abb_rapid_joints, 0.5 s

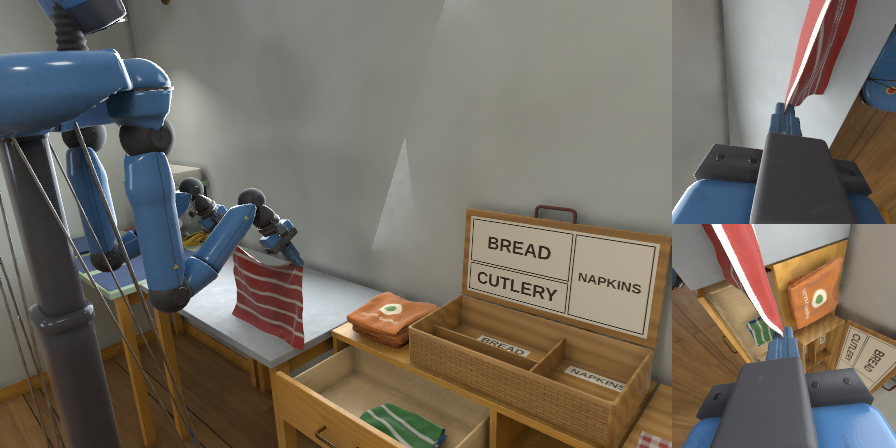R joints -6 -8 134 -15 -100 -87, 444 -232 1079, 45 -21 -87, 89 0 46, 2. L joints -14 -7 134 -2 -99 -78, 445 131 1078, 46 -9 -88, -89 0 -46, 2. Torso joints 815. Base. Camera -356 -1269 1547, 66 71 -27, 72 -69 -7
T_ROB_R: MoveAbsJ [-6.4,-7.7,134.1,-15.0,-100.2,-86.9], vmax, fine, tool0;
T_ROB_R: g_MoveTo 1.9;
T_ROB_L: MoveAbsJ [-14.0,-6.7,133.7,-1.6,-99.3,-77.8], vmax, fine, tool0;
T_ROB_L: g_MoveTo 1.9;
Set_torso [814.8];
Set_base [0.0,0.0,0.0];

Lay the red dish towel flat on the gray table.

T_ROB_R: MoveAbsJ [-5.7,-3.1,124.8,-14.8,-94.7,-86.1], vmax, fine, tool0;
T_ROB_R: g_MoveTo 0.5;
T_ROB_L: MoveAbsJ [-12.3,-2.2,124.3,-1.1,-93.8,-79.2], vmax, fine, tool0;
T_ROB_L: g_MoveTo 0.0;
